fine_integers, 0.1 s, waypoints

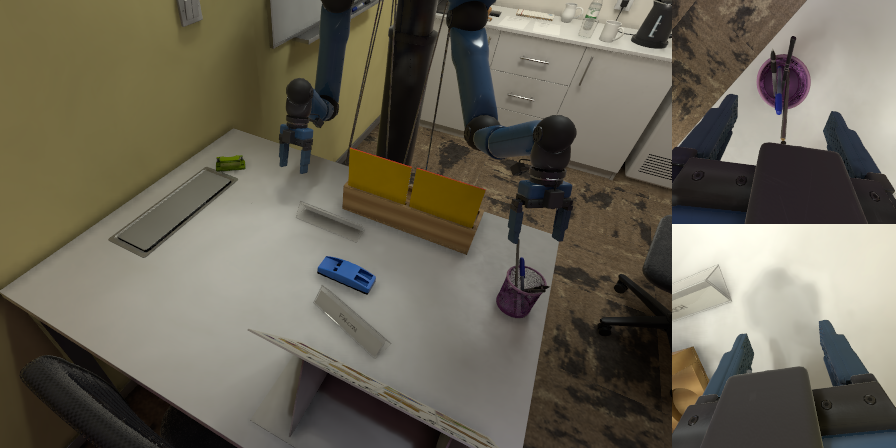R 535 -119 402, 33 7 -94, -14 -98 -12, 72. L 630 576 520, 32 21 -93, 55 -84 0, 94. Base. Camera 1417 462 1144, -66 -32 -68, -46 89 3
53501,-11923,40200,-29914,2379,-5050,7220,63013,57644,51973,-28533,-8506,-5624,9388,0,0,0

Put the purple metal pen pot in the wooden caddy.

53479,-11942,40165,-29896,2229,-5245,7220,63299,57871,51012,-28617,-8372,-5619,9388,37,-1,-9
